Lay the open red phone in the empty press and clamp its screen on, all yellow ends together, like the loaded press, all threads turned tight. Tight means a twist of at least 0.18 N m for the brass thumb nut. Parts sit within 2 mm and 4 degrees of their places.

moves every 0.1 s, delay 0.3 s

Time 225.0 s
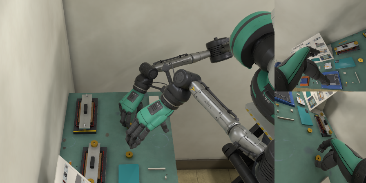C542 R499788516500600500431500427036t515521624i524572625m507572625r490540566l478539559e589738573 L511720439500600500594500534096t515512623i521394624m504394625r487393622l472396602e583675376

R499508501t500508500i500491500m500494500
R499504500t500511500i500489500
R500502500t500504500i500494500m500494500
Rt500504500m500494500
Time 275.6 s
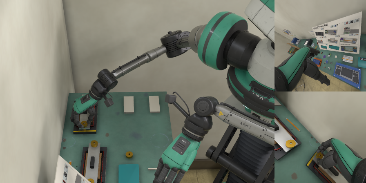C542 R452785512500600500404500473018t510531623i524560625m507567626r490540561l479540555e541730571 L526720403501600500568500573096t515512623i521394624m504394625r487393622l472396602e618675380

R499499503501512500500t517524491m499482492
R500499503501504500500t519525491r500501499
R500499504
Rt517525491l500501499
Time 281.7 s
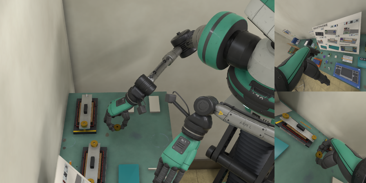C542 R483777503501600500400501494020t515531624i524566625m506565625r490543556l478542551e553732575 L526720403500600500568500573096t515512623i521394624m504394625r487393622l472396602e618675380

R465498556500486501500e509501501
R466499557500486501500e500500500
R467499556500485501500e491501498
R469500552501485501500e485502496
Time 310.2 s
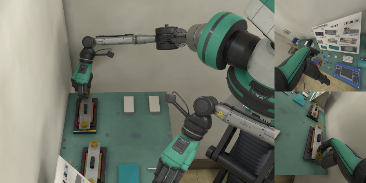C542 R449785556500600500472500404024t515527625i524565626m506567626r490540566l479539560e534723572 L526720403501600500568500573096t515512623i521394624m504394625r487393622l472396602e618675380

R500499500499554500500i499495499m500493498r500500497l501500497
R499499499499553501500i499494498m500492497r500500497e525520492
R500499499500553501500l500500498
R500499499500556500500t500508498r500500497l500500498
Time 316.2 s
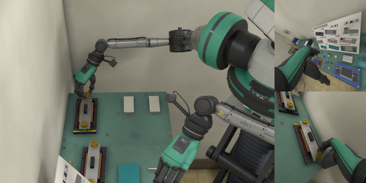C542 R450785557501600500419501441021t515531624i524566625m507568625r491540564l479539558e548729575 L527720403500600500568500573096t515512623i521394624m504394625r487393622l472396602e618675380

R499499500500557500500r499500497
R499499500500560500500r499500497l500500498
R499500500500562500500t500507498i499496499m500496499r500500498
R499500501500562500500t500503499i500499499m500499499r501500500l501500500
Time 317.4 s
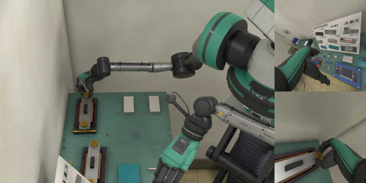C542 R450785556501600500419501559026t516528624i524568625m506569625r491540561l479540554e550747558 L526720403501600500568500573096t515512623i521394624m504394625r487393622l472396602e618675380

R499498502500446501500t500499500r499500501l500500501
R500498502500447501500
R500499502500447501500
R499499501500446501500t500502500i500498500m500501500r500500505l500499505
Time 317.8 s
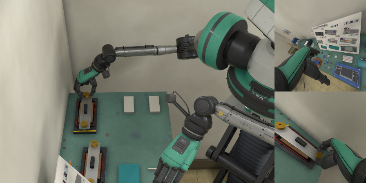C542 R450786556501600501402501479026t515528624i524568625m506568625r491540561l479540554e556736573 L526720403500600500568500573096t515512623i521394624m504394625r487393622l472396602e618675380

R499499500500443500500t500503500i500496500
R499498500500451500500
R499498501499493500500t500501500i499500500l500500501
R500499500499536500500t500505499i499500500m500497500r499501499l500500499
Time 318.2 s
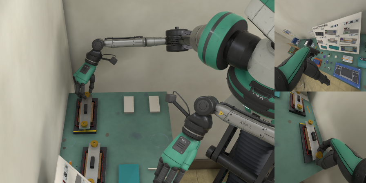C542 R450786557500600501446501416025t515528624i524568625m506568625r490540564l479539558e544728575 L526720403500600500568500573096t515512623i521394624m504394625r487393622l472396602e618675380

R502500501500555500500t500510497i499497499m500495499r500500497l501500497
R501498501500555501500t502510498i500495499e546522505
R500498499499553501500t503509498i499493499m500495499r500500497l501501497
R499499498499553501500i499492498r500500497l501500497e526521491
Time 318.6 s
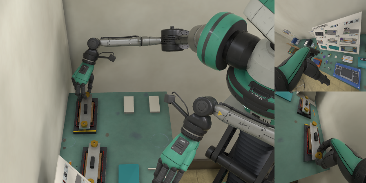C542 R450786557501600500442501419023t514529624i523567625m506567625r490540566l479539559e540726573 L526720403501600500568499573096t515512623i521394624m504394625r487393622l472396602e618675380

R499499499500553501500t503509498i499492498r500500497
R500499499500556500500r500500497l500500498
R499499499500559500500r500500497l500500498
R499499499501561500500
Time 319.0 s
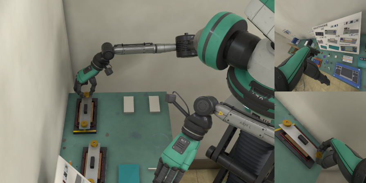C542 R450786557501600499401501483020t514531624i524566625m506566625r490540562l480539555e555734574 L526720403501600500568500573096t515512623i521394624m504394625r487393622l472396602e618675380

R498499499501562500500t502506499i499496499m500498499
R498499500501562500500t500501500i500499500m500499500r500500501l500500501
R499498500501553500500t500500499i500501500m500501500
R499498500501530500500t501499499i500503500m500502500
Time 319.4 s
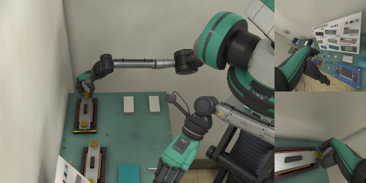C542 R450786556501600499422501563020t514530624i524566625m506565625r491540559l479539553e553745561 L526720403500600500568500573096t515512623i521394624m504394625r487393622l472396602e618675380

Rt502499500i500503500m500503500
Rt501499500i500503500
Rt501499500
R500500500500491500500m500499500
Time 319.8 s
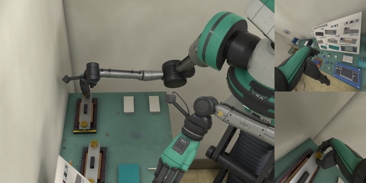C542 R449785556500600500471500596025t513528624i524567625m506567625r491539560l479539554e541749546 L526720403501600500568500573096t515512623i521394624m504394625r487393622l472396602e618675380

R500500500500468500500m500499500e523498526
R501500500501448500500t500499500r500500502l500500502
R502499501501440500500i500499500m500501500r500501504l500500503
R502499501500439501500t500499500r500500503l500500502
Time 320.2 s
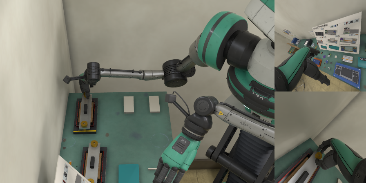C542 R449785556500600500461500592027t514527624i524569625m506568625r491540560l479539554e541749547 L526720403501600500568500573096t515512623i521394624m504394625r487393622l472396602e618675380

R501499501500439501500l500500502
R500499501500441501500r499500502l500500502
R499498501500445501500
R499498501499448501500t501501500i500498500m500499500r499501502l500500502
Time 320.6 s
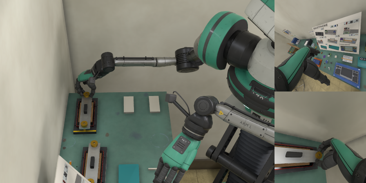C542 R450786556501600500405501531028t515526624i524569625m506569625r491540563l479539557e555744563 L526720403500600500568500573096t515512623i521394624m504394625r487393622l472396602e618675380

R500498502499448501500t501504500i500495500m500495500
R500499501500447501500r500500501
R499498500i499499500m500496500
R500499500499510500500i499497499m500499499e508507498
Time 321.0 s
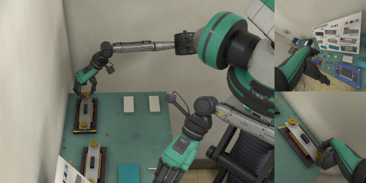C542 R450785557501600501411501454027t515526624i524568625m506568625r490540565l478539559e554732575 L526720403500600500568500573096t515512623i521394624m504394625r487393622l472396602e618675380

R501500500499541500500t500505499i499496499m500499499r500500498l501500498e529521496
R502499499499552500500t500510497i499494498m500497498r500500497
R501498499499552500500m500496498l501501497e521521488
R499499500500554500500t502509498i499494499m500493498r500500497
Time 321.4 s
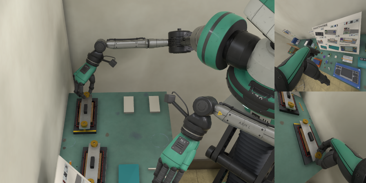C542 R449785557500600500427501431023t515528624i524566626m506565625r490540566l478539560e547729575 L526720403501600500568499573096t515512623i521394624m504394625r487393622l472396602e618675380

R498499500500557500500t502504499i500496499r500500497l501500498
R499499501500560500500l500500498
R499499501500561500500i499498499m499494498r500500498
R500500501500562500500t502503500i499499500m500498499r500500499
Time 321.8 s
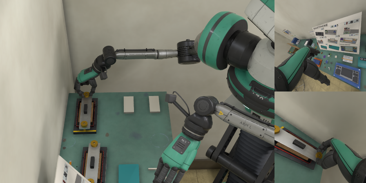C542 R450786556501600500401501511020t513530623i524564625m507567625r490540562l479540556e557739569 L526720403500600500568500573096t515512623i521394624m504394625r487393622l472396602e619675380

R499499500501561500500t501501500i499500500m500502500r500500501l500500501
R499499499501544500500t502500500m501503500
R499499500501520499500t501499500i500501500m500503501
Rt501498500i500501500m500503500
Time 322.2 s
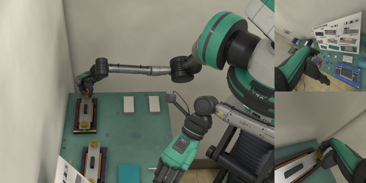C542 R450785556499600499445501584022t512528624i524565625m506565625r490540560l479540555e549749553 L526720403500600500568500573096t515512623i521394624m504394625r487393622l472396602e618675380

hold
R501500500500500500500i500501500m500501500
R500500500
R500500500500494500500i500502500r500500501l501500501e504499508
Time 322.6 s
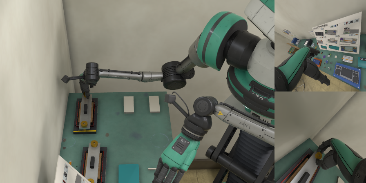C542 R449785556500600500471500596025t513527624i524566625m506568625r490540562l478540556e540749544 L526720403501600500568500573096t515512623i521394624m504394625r487393622l472396602e618675380

R500500500500475500500t501499500m500499500r500500502l500500502
R501499501501458500500l501499502
R502498501501450500500r500500502l500500502
R502499501500448501500t501503501i500496500m500496500r500500503l500500502e530488537
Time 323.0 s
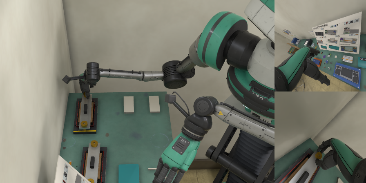C542 R449785556500600500464500593027t513527624i524568625m506570625r490540562l479540556e541749545 L526720403501600500568499573096t515512623i521394624m504394625r487393622l472396602e618675380

R501499500500448501500i500495500m500495500l500500502
R500498500500455501500t501504500i500495500m500495500
R500498500500474501500t500505500i499499500m500499500
R500499500499491501500t500503499i499497499m500498499
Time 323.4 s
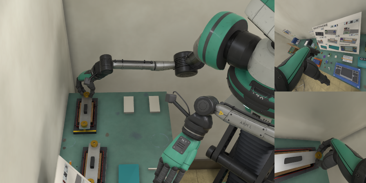C542 R450785556501600500412500547025t514527624i524567626m506567625r490540565l478539559e553747559 L526720403500600500568500573096t515512623i521394624m504394625r487393622l472396602e618675380

Rt500513496i499492497m500494497r500501498l500500498
R500499499500503500500t501523492i498487496m499489495r500500497l501500497
R500499499500514500500t501519494i499489497m500490496
R500499499500525500500t502520493i498489497m500490496r500500497l501501497
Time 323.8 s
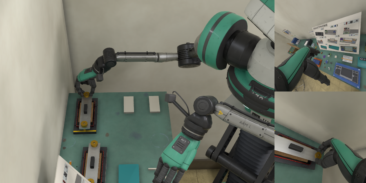C542 R450785557500600500401500516022t515529625i524566626m506565626r490540566l479539560e557742567 L526720403501600500568500573096t515512623i521394624m504394625r487393622l472396602e618675380

R500499499500530500500t503523492i498488497m500489496r500500497
R500499499500531500500t505524491i497488496m499488495r500500497l500500498e487510481
R500499500500531500500t507522492r500500497l500500498
R500499501500531500500t510525491i497487496m499487495l500500498
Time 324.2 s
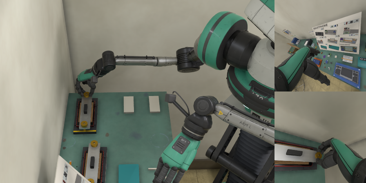C542 R450785556500600500406500535019t513530624i525564625m506564625r490540563l479539557e556744563 L526720403501600500568500573096t515512623i521394624m504394625r487393622l472396602e618675380

R500499500499531499500t512525491r500501497l500501498
R500499500499531499500i498488496l500501498
R500499500500531500500t513525491l500501498
R500499500500527500500r499501499e479498483
